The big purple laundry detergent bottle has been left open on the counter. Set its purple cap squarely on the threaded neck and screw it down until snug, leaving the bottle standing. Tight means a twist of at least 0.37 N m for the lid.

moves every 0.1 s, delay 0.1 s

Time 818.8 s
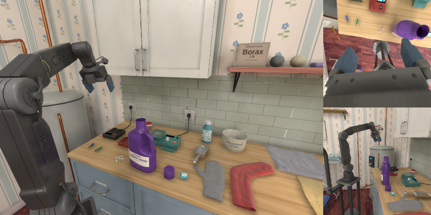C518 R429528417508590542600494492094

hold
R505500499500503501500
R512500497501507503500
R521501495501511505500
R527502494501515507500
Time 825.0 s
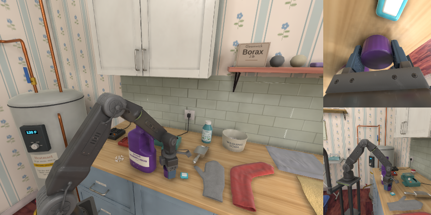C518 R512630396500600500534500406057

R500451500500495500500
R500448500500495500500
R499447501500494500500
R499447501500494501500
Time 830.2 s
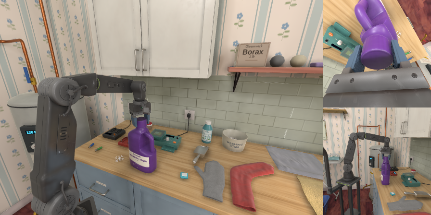C518 R475572414500600500412500453057

R500507500500558500500
R499507500500558500500
R499507500500558500500
R499508500500558500500
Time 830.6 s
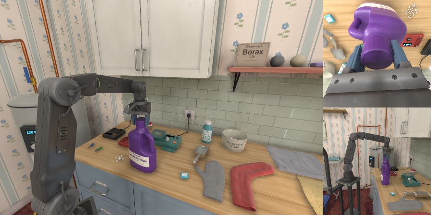C518 R476572414500600500406500534057

R499508500500558500500
R499508500500558500500
R499508500500558500500
R499509500500558500500
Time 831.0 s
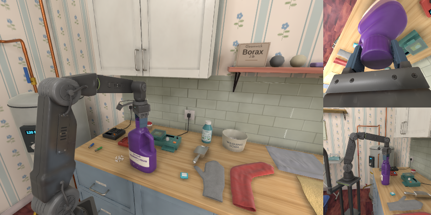C517 R476572414500600500462500593057

R499509500500558500500
R499509500500558500500
R499509500500558500500
R499509500500558500500
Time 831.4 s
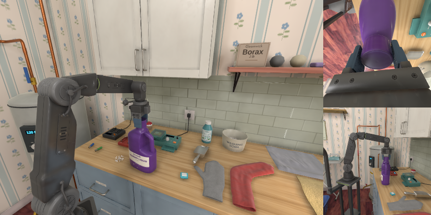C517 R476572414500600500543500590057

R499509501500556500500
R499509501500551500500
R499509501500532500500
R500509500500513500500
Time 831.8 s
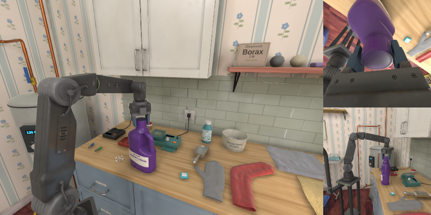C518 R476572414500600500593500538057

hold
hold
R500504500
R500501500500502500516
R500500499
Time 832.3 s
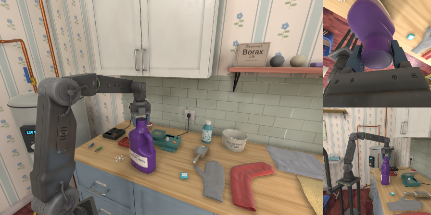C518 R476572414500600500594500533057

hold
hold
R500499500500500500500
hold
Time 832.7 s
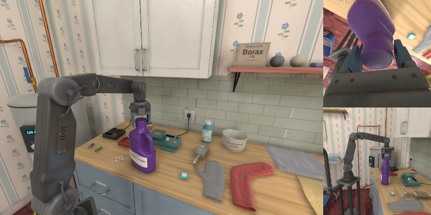C518 R476573414500600500595500532072

R500498501500500500517
R500491500
R500481500
R500469501503500499500
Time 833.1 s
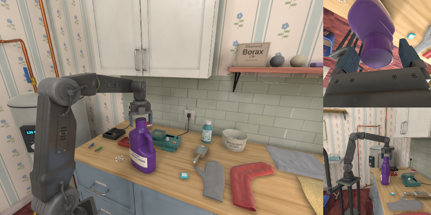C518 R476571414500600500595500532090

R500463502507500497500
R501461502511500495500
R501464503515500493500
R501471503516500493500
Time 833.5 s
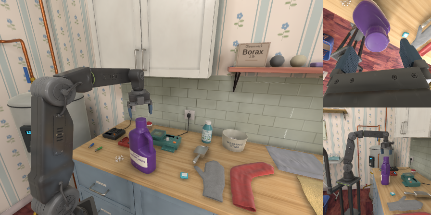C518 R476556415504599509595493532090

R501479503514500494500
R501489502509500496500
hold
hold
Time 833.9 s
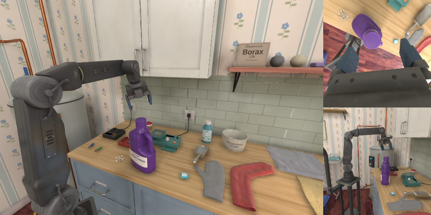C518 R476547416512595528593479529090

hold
hold
hold
hold
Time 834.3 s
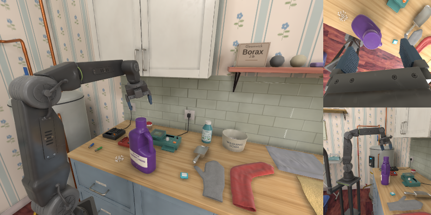C518 R476547416513595529593479529090

hold
hold
hold
hold
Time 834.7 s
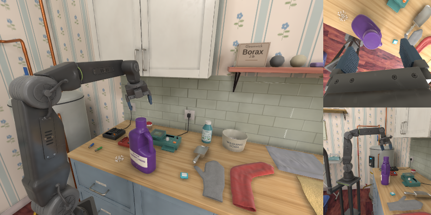C518 R476547416513595529593479529090

done
